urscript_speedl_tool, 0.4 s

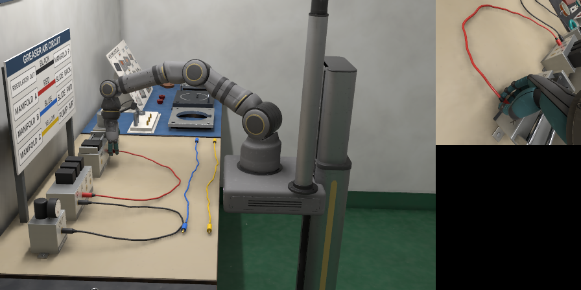R -348 686 1744, -6 90 43, 4 43 -90, 10, tips 15 31 103, 22 53 106, 3 55 106. Base. Camera 1558, 1 35 93, 100 -3 0

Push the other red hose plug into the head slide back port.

speedl(in_tool([0.000, 0.000, 0.000, 0.00, 0.00, 0.00]), a=5)
rq_move(174)
set_thumb([-0.005, -0.025, 0.003])
set_index([-0.001, 0.014, 0.000])
set_middle([0.004, 0.015, -0.001])
set_base([-0.001, 0.000, -0.001])
